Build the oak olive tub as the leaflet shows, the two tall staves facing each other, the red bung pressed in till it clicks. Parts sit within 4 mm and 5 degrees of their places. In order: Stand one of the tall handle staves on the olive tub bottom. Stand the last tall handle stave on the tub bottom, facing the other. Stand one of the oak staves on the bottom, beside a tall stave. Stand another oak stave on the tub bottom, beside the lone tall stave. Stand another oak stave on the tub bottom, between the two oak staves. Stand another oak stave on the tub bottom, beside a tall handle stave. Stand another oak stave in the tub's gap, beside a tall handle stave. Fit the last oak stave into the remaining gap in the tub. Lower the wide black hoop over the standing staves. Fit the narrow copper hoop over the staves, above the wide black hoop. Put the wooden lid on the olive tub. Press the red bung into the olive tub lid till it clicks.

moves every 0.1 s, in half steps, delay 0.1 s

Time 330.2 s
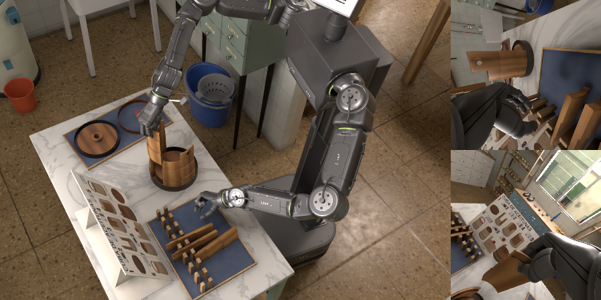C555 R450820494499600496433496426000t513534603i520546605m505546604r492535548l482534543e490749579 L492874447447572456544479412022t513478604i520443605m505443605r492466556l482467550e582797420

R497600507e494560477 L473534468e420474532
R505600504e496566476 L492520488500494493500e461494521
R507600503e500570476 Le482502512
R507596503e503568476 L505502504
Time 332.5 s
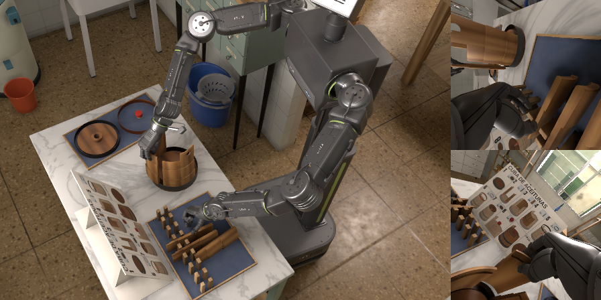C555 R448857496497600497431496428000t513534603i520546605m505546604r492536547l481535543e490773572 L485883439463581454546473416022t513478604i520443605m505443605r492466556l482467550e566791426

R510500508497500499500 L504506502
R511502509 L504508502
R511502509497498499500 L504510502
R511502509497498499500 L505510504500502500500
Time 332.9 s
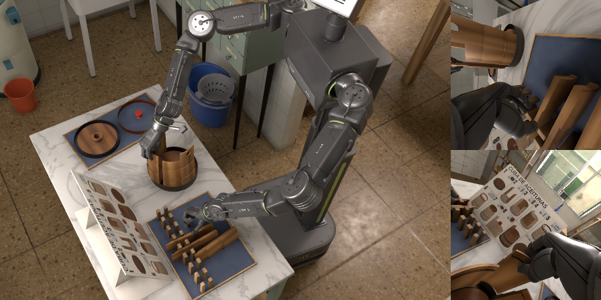C555 R449857497497600496431495428000t513534603i520546605m505546604r492536547l481535543e490773574 L485884439463581454546473416022t513478604i520443605m505443605r492466556l482467550e565791426

R511502509496498498500 L504512502
R512502511 L504510502
R512502511 L504510502
R511502509499498498500i494474484 L504510502
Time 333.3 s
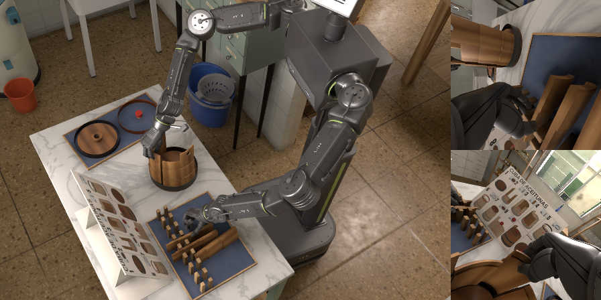C555 R451858498498600494432494427000t513534603i520546605m505546604r492536547l481535543e490774577 L486887439462581455546473415022t513478604i520443605m505443605r492466556l482467550e564792428

R510502508 L506510501
R506506505 L506510501
R505508504 L506510501
R504510502 L506510501
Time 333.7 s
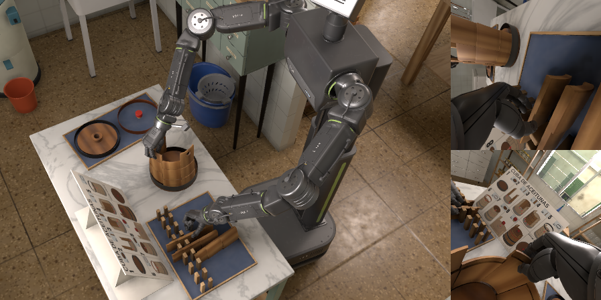C555 R452859499499600494432495427000t513534603i520546605m505546604r492536547l481535543e490775578 L486889438463581454546473415022t513478604i520443605m505443605r492466556l482467550e563793429

R504510502 L506510501e500514507
R504510502 L506510501e505516507
R504510502 L506510501e503516508
R503510501 L507510503
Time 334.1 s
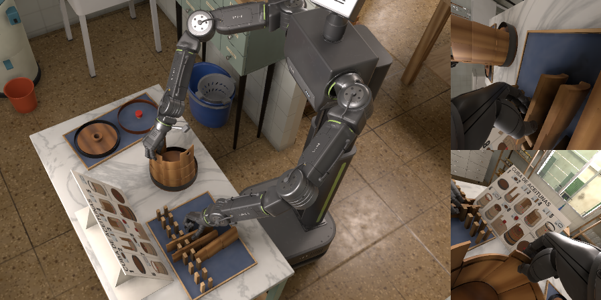C555 R452862499499600494432495427000t513534603i520546605m505546604r492536547l481535543e490777577 L486891438463581455546473415022t513478604i520443605m505443605r492466556l482467550e563796430

R501510502 L504508502
R501510502 L506508501
R503510501 L506506501
R503510501
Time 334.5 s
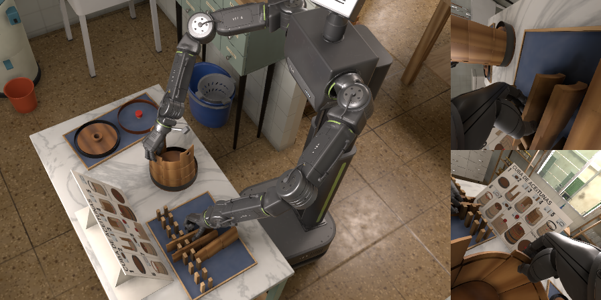C555 R451864499499600494432495427000t513534603i520546605m505546604r492536547l481535543e491778577 L486893437462581455546473415022t513478604i520443605m505443605r492466556l482467550e563797431

R503510501
R504510502
R504510502
R502510503
